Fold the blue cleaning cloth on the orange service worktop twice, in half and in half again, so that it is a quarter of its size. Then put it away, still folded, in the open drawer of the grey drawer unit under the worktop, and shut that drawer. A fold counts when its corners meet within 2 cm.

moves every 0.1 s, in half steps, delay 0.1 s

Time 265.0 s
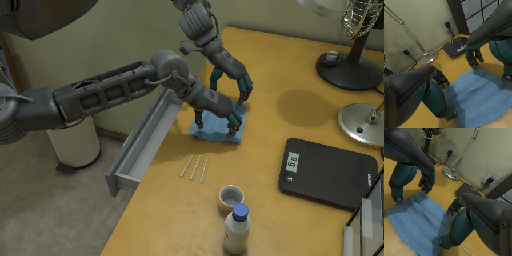C545 R516655406504600507599497490059t515510624i521581625m504587625r487582622e405616372 L525656433499600491408503539061t515491624i521415625m504415625r487414621e499631536

R495484503t500497500r500504500 L493484503
hold
hold
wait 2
R493506503 L498504500
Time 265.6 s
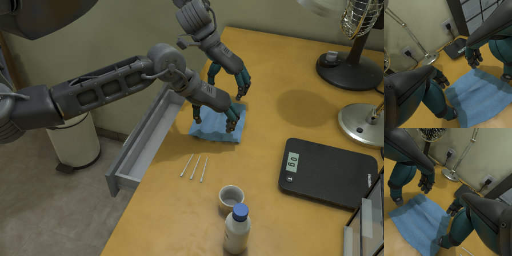C545 R515652406504600507599497490062t515508624i521585625m504585625r487585622e405615371 L524653434499600492408503539062t515492624i521415625m504415625r487414621e500631536

R486512505 L493510503
R478520507 L486520505
R475526509 L484528507501500502500
R477530509501500502500 L489530504
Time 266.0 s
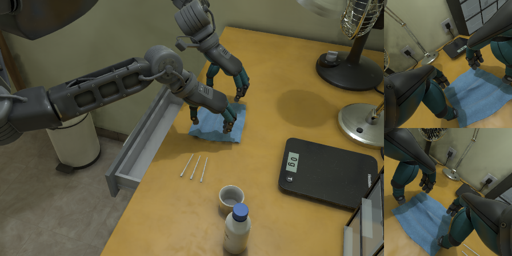C545 R513654407504600507599497490062t515508624i521585625m504585625r487585622e403616371 L522655434499600492408503539062t515492624i521415625m504415625r487414621e499632537

R484528507 L493528503e498506508
R498524501e496502499 L500526500
R504524499 L504524499
R507518497 L505518497
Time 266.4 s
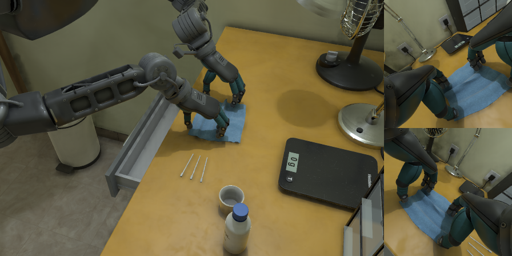C545 R510660408503600508599498490062t515508624i521585625m504585625r487585622e400618370 L521661435498600492408501539062t515492624i521415625m504415625r487414621e499633538

R505512497 L502512499
R502506499
R500506500
Rm499501500
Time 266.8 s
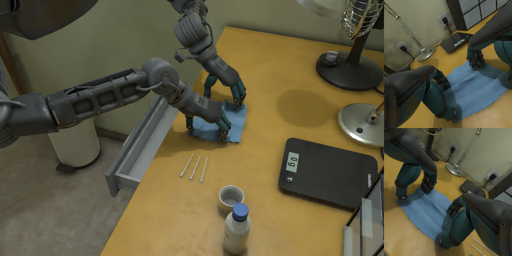C545 R511662408503600508599498490062t515508624i521585625m504584625r487585622e401618371 L521663434498600492408501539062t515492624i521415625m504415625r487414621e498634538

hold
Rt499495500i500505500m499507500r501506500 Lt500505500i500495500m500494500r500495500
Rt499488500i500511500m500515500r501511500 Lt499519499i500484500m499480500r500485500
Rt499486500m500516500 Lt500521498i500487501m499478499r500487500
Rt500488499m500513500 Lt500518496m500481498r500490500
L500502500t500506498i500497499m500490498
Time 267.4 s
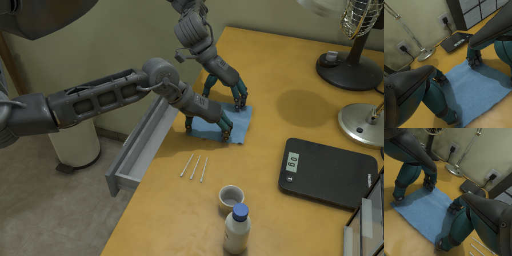C545 R511662408503600508599498490081t515499625i521595625m504595625r488595622e401618371 L522664434498600492408501539093t515508624i521401626m504398625r487401622e498634538

Rm500508500 Lt500498501m500501500
Rt500503500m500502500 Lt500494502m500507501r500499500
Rt500505501m500499500 Lt500495502m500508502
Rm500497501 Li500495499
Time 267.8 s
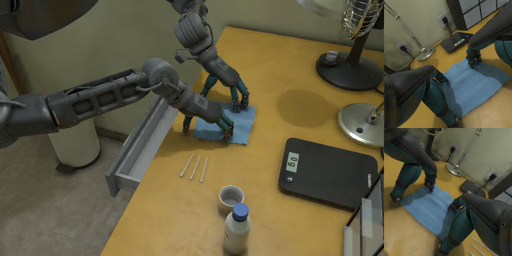C545 R511662408503600508599497490092t515493624i521596625m504604625r488596622e401618371 L522664434498600492408501539096t515511623i521401626m504393624r487398622e498634538

Rm500496501 L500502500i500496499
Rm500495501 Lm500502500
Rt500501500m500494501
R498506501m500494500 L498504501
Rm500494500
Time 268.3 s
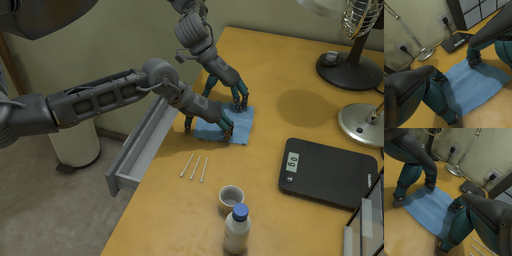C545 R511662408504600508599497490086t515497624i521596625m504600625r488596622e401618371 L522664434499600492408502539096t515509624i521398625m504397625r487397622e498634538

Rm500495500 Lm501502500
Rm500496501
Rm501496501 Lm500502501
Lm500502501
R496502501 L498498501
R496494501 L498490501
R500482500 L502478500
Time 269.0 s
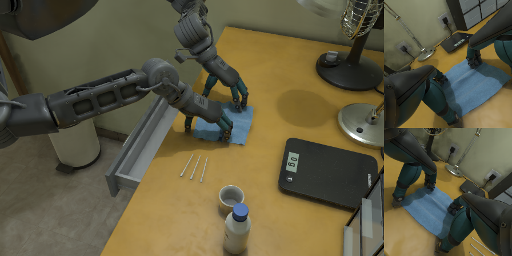C545 R511662408504600508599497490083t515497624i521596625m505595625r488596622e401618371 L522664434499600492408502539095t515509624i521398625m504398625r487397622e498634538

R509468498m499500500 L507466496m500499500
R518458494m499502500 L516458493
R522456493m499503500 L522456493
R522462493 L522462493
